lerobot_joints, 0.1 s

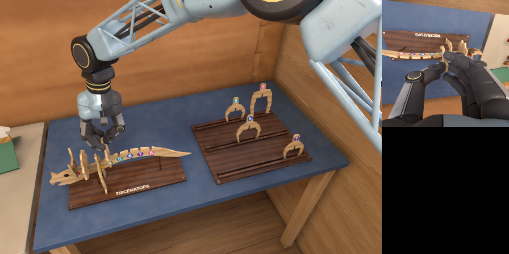R joints -23 55 24 71 -14 52 -52, 722 534 216, -3 16 -99, -12 98 17, 0, tips 0 -10 175, 30 4 176, 0 13 179, -30 5 176. Torso joints 595. Camera 125 372 778, 72 -13 -68, -18 -98 -1
{"j1.pos": -22.9, "j2.pos": 55.2, "j3.pos": 24.0, "j4.pos": 71.4, "j5.pos": -13.8, "j6.pos": 52.3, "j7.pos": -52.3, "grip.pos": 0, "thumb_x.pos": 0.0, "thumb_y.pos": -10.3, "thumb_z.pos": 175.5, "index_x.pos": 30.3, "index_y.pos": 3.7, "index_z.pos": 175.9, "middle_x.pos": 0.0, "middle_y.pos": 13.4, "middle_z.pos": 179.5, "ring_x.pos": -30.3, "ring_y.pos": 4.6, "ring_z.pos": 175.7, "t1.pos": 595.2}

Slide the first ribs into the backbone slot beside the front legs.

{"j1.pos": -22.9, "j2.pos": 55.9, "j3.pos": 23.8, "j4.pos": 71.9, "j5.pos": -14.1, "j6.pos": 50.6, "j7.pos": -52.4, "grip.pos": 0, "thumb_x.pos": 0.0, "thumb_y.pos": -1.5, "thumb_z.pos": 171.5, "index_x.pos": 30.3, "index_y.pos": 4.1, "index_z.pos": 175.7, "middle_x.pos": 0.0, "middle_y.pos": 0.0, "middle_z.pos": 174.1, "ring_x.pos": -30.3, "ring_y.pos": 5.1, "ring_z.pos": 175.6, "t1.pos": 595.3}
